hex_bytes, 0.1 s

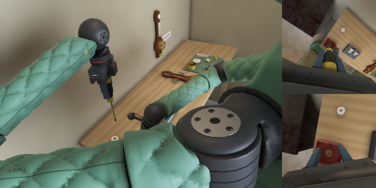R -84 751 606, -39 92 7, 19 0 98, 54. L -157 423 572, 0 100 0, 19 0 98, 29. Camera 848, -6 61 79, 99 10 0

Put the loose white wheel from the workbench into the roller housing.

8E588B8637E880E840824804800802800800800FFF
